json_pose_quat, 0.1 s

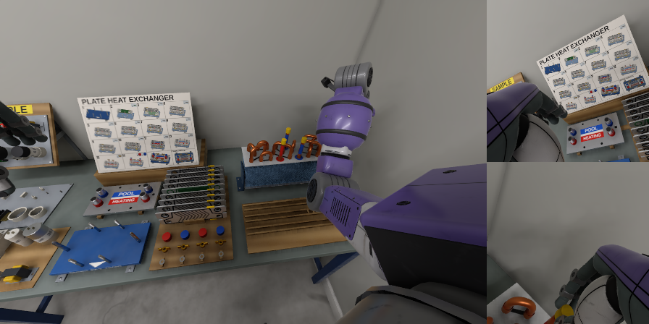R 386 -591 274, 4 -3 -100, -9 -100 3, 8, tips 15 34 124, 24 56 125, 6 58 125, -10 44 55. L 408 167 444, 0 0 -100, -100 0 0, 96, tips 15 12 123, 21 -106 124, 4 -106 125, -13 -107 122. Base. Head -27 44. Camera 102 -37 609, 64 -33 -70, -46 -89 0
{"right": {"position": [0.386, -0.591, 0.274], "rotation": [0.014, 0.999, -0.046, 0.018], "gripper": 0.008, "thumb": [0.015, 0.034, 0.124], "index": [0.024, 0.056, 0.125], "middle": [0.006, 0.058, 0.125], "ring": [-0.010, 0.044, 0.055]}, "left": {"position": [0.408, 0.167, 0.444], "rotation": [0.000, 0.707, -0.707, 0.001], "gripper": 0.096, "thumb": [0.015, 0.012, 0.123], "index": [0.021, -0.106, 0.124], "middle": [0.004, -0.106, 0.125], "ring": [-0.013, -0.107, 0.122]}, "base": [0.000, 0.000, 0.000], "head": [-0.473, 0.769]}

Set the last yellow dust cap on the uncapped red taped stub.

{"right": {"position": [0.386, -0.591, 0.269], "rotation": [0.014, 0.999, -0.046, 0.019], "gripper": 0.000, "thumb": [0.017, 0.047, 0.120], "index": [0.022, 0.049, 0.123], "middle": [0.005, 0.053, 0.122], "ring": [-0.010, 0.043, 0.056]}}
